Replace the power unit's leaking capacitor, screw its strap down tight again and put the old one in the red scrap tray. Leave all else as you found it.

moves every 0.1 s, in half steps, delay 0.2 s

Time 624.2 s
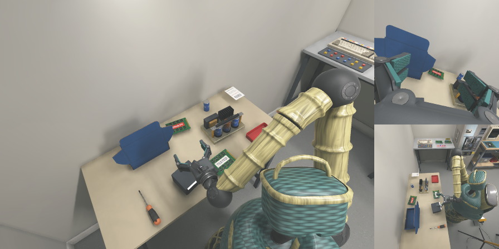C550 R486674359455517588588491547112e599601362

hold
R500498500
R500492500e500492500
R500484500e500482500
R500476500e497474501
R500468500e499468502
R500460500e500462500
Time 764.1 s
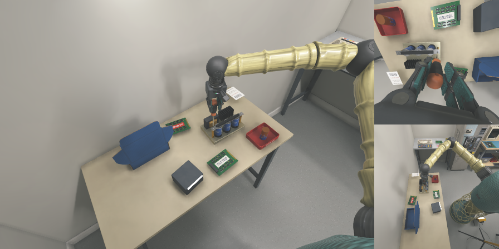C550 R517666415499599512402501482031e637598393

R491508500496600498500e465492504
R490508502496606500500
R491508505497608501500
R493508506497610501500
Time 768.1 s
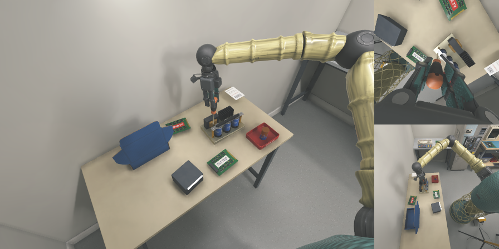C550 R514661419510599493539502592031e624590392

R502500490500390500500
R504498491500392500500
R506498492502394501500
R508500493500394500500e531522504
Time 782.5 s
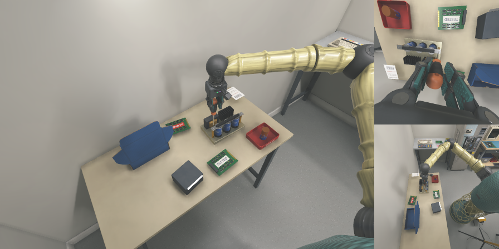C550 R517665415500599513405503470031e637603394

R493506497500580500500e473498505
R489506499497598501500
R490506502497606503500
R492506503497608503500
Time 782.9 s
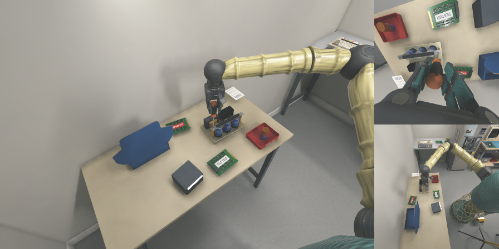C550 R517668415503599513400503501031e634603395

R493506506497606503500
R493508506498608504500e481500502
R495508506499612502500
R497508507499612502500
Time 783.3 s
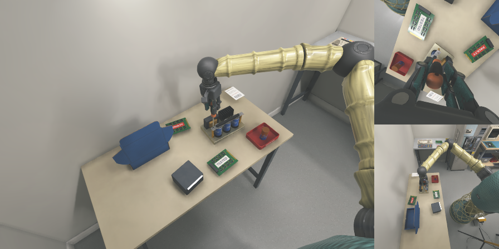C550 R515668416511599506431503572031e627599395

R498508508498612504500
R500508509500612504500
R503508508501612503500e514500498
R505508509499612502500e519502498
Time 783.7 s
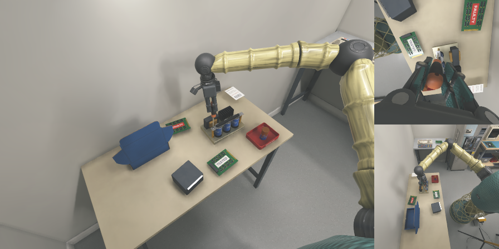C550 R514668418511599497507502600031e625598395

R506508507499608502500e521498497
R506508505502608501500e525492494
R508506502502606501500e527496495
R508508502500606500500e529496494
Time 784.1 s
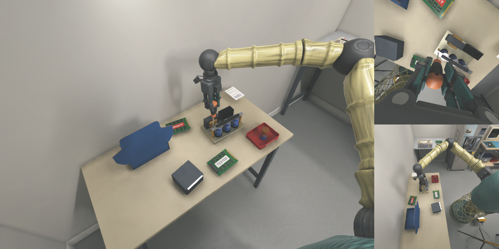C550 R515668419505599490579502562031e628597394

R508508502500604500500
R507508499500592500500
R503508497500554500500
hold
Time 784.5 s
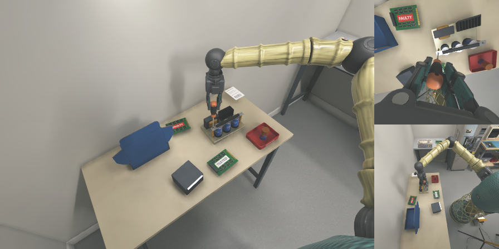C550 R517668420497599491599502488031e633595392

hold
hold
R503508497498542499500
R506508496498584499500
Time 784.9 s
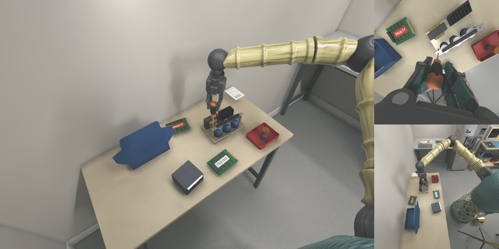C550 R517668420495600492594502466031e635593392

R507508494498598499500
R505508494498596499500e513484491
R503508495496570498500
R502508496496532498500
